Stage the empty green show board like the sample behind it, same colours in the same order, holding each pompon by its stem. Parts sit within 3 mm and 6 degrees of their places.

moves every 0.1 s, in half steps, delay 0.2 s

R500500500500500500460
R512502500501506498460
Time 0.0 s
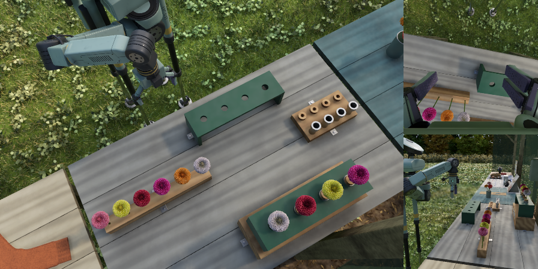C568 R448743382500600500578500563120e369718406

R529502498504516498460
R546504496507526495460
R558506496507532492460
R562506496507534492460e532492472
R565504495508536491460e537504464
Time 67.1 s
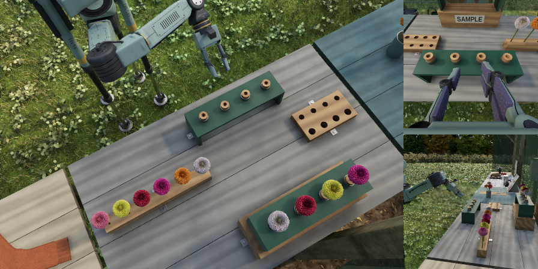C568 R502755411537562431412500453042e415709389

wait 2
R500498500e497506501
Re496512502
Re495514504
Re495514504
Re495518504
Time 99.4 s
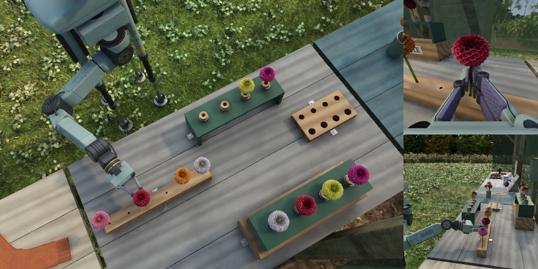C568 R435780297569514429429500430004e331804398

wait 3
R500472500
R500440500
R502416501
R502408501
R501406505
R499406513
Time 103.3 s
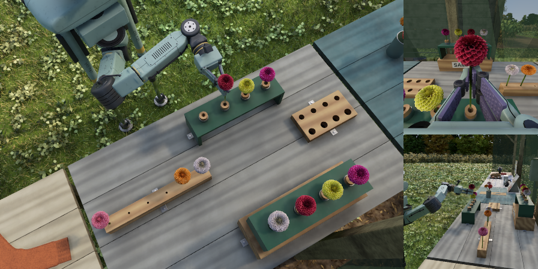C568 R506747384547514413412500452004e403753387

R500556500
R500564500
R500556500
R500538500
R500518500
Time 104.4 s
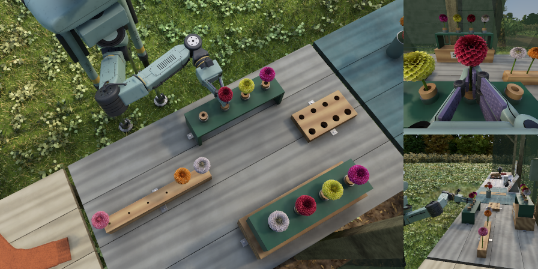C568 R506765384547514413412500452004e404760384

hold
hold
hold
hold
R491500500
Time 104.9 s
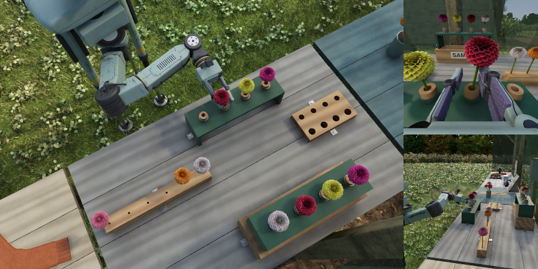C568 R506765384547514413412500452034e404760384

R483500497
R481500496
R484500496
R491500500
hold
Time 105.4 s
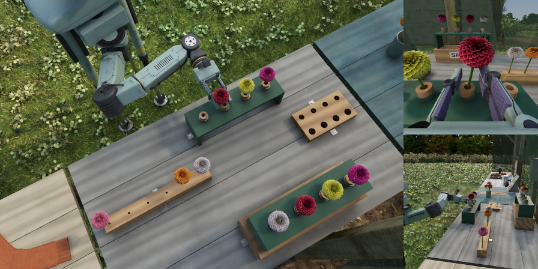C568 R503765383547514413412500452034e402760383

R503500506
R506502510
R503506506
R501512503
R500514500
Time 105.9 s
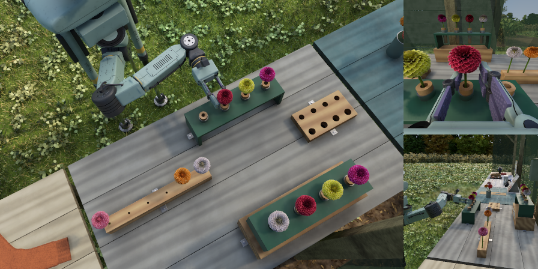C568 R503765385547514413412500452034e402760383

R500514500
R497512501
R494508506
R486504520
R478500538
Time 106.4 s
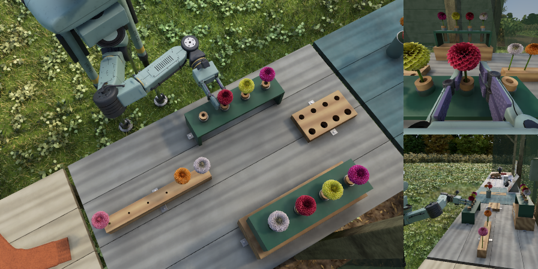C568 R503768385547514413412500452034e402761383

R470492549
R461484549
R444468514500500500500
R430460469500498500500
R437472429500492500500
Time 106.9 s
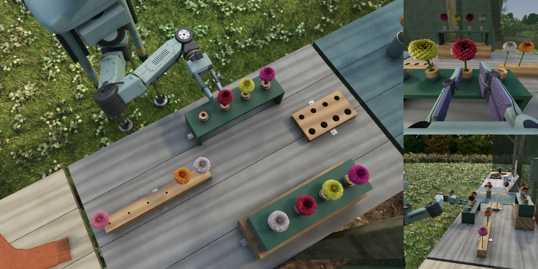C568 R495766396548514413412500452034e400759383

R456492408500486500500
R465502400500482500500
R466506398500480500500
R468506399498482499500e385580512
R468506399498482499500e400574521
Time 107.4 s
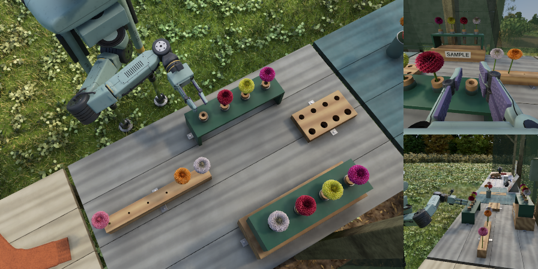C568 R480762375557514419418500442034e365775381

R468508399500480500500e412572526
R469510397500480500500e427564527
R474524405500482500500e447554525
R479542412501484498500e460554521
R495564440e485556510
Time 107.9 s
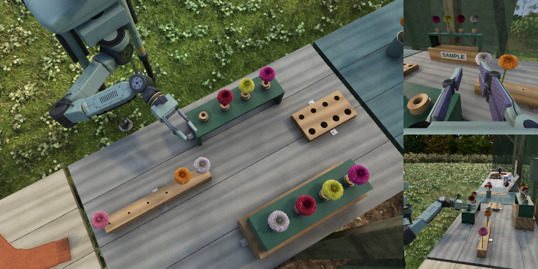C568 R472764350569514429428500430034e347790386

R515580462500496500500
R538560466
R549526459
R547506462
R542502466e540490479
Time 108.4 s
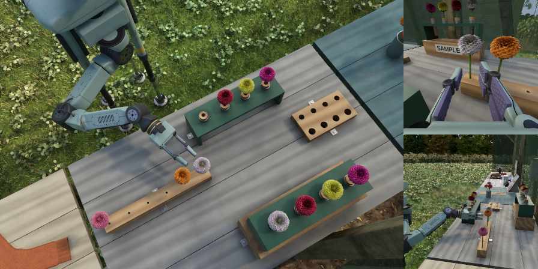C568 R475780332575514435434500425034e347805386

R535500471
R529498477
R516498488
hold
R500500500
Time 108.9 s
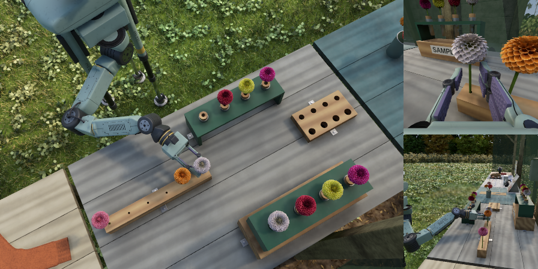C568 R484780324575514435434500425034e356803382

hold
hold
hold
R500500500500500500473
hold
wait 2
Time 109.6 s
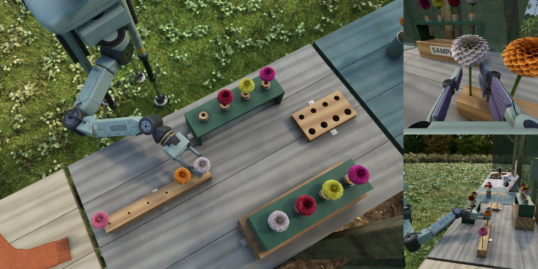C568 R484780324574514435434500425030e356803382

hold
hold
hold
hold
hold
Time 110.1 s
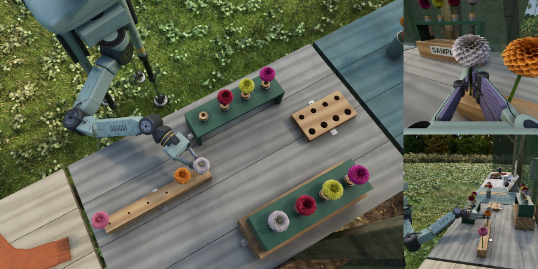C568 R484780324574514435434500425004e356803382

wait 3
R500470500
R500436500e505446496
R499410502
R499404502
R499400506e511428501
R494400515e505424507
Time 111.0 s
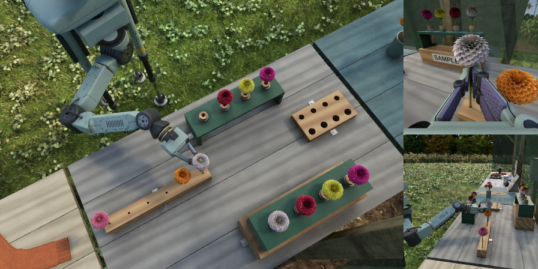C568 R484763324574514435434500425004e357790381

R484418544
R477442572500502500500
R477460593500508500500
R487476603500516500500
R505490609500526500500
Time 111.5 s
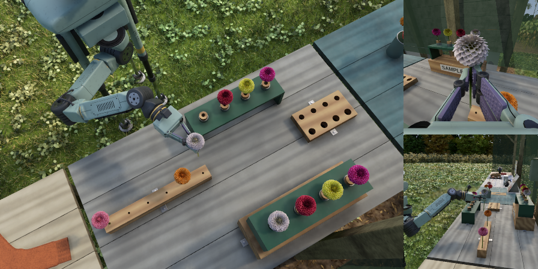C568 R481744336574514434433500426004e356777384

R518498605500532500500e555416508
R524502603500536500500e589420502
R522504595500534500500e608442497
R518512577500524500500e588460499
R511518553500512500500
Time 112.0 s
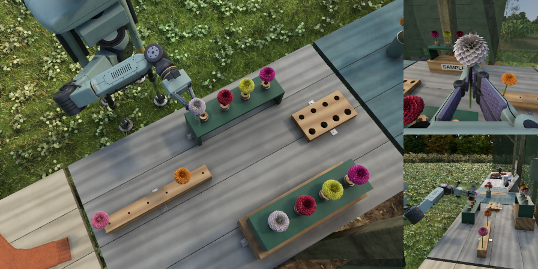C568 R484742364554514417416500445004e366761386

R506514526500506500500
R503506506500502500500
hold
hold
R500514500
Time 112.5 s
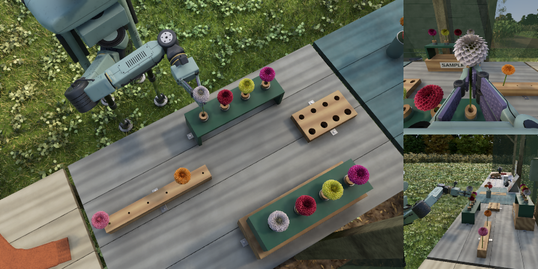C568 R486745374547514413412500453004e379755386

R498528499
R498540499
R500548500
R502558501
R502562501
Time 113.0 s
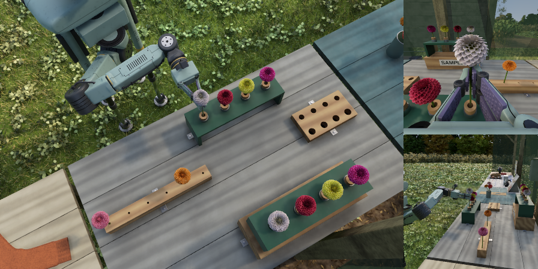C568 R486752373547514413412500453004e378757385

R500554500
R500538500
R500520500
hold
hold
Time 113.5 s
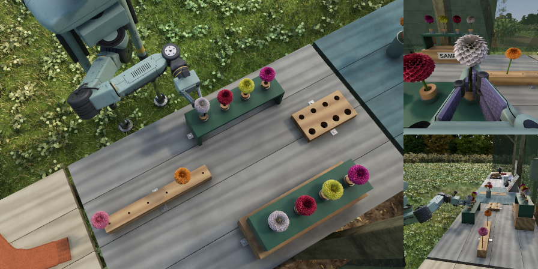C568 R486765373547514413412500453004e379762382

hold
hold
R500500500500500500528
hold
hold
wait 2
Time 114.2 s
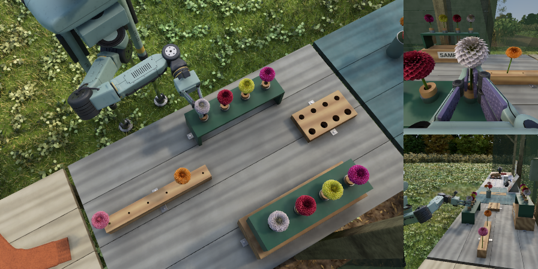C568 R486765374547514413412500453011e379762382

hold
hold
R492498498
R486498497
R483500497
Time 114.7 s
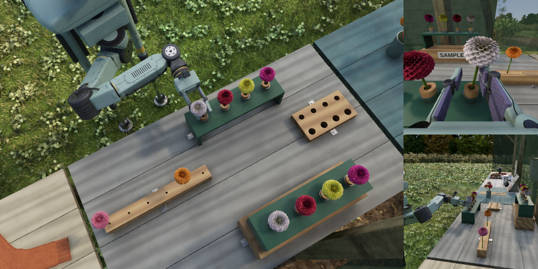C568 R486765374547514413412500453034e379762382

R484500496
R489500499
hold
R503500506
R506502510
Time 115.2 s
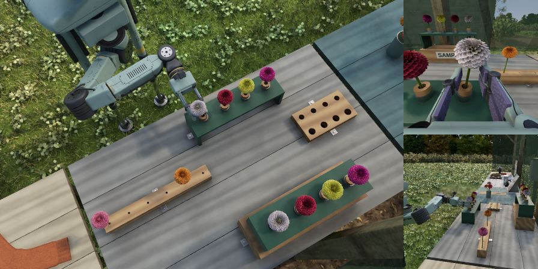C568 R482765373547514413412500453034e375763382

R505506507
R501512503
R498514499
R498514499
R499512502
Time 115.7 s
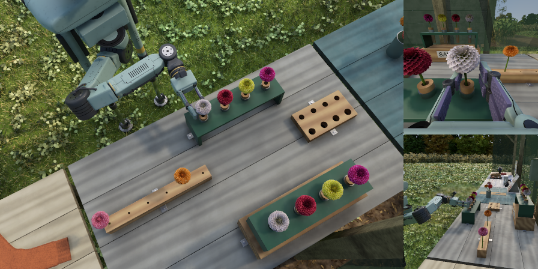C568 R483766374547514413412500453034e376763382

R496508507
R484504523e495490504
R474500541
R470494552
R473490551
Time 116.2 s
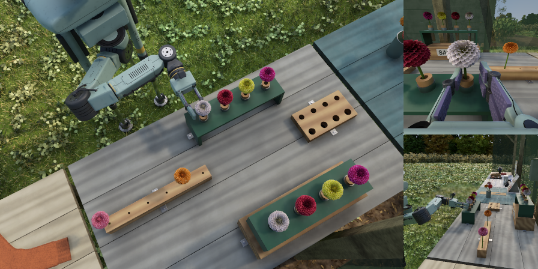C568 R481769377547514413412500453034e376763382

R483492534
hold
hold
hold
hold
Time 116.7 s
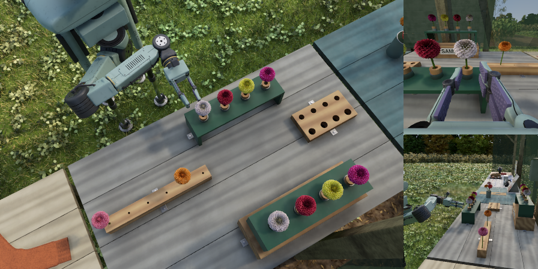C568 R476768387547514413412500453034e377761383

hold
R480490498507500504540
R456482496514500508540
R438472492521500512540e434514506
R428468489524500514540e415498523
R421466489526500515540e415498528
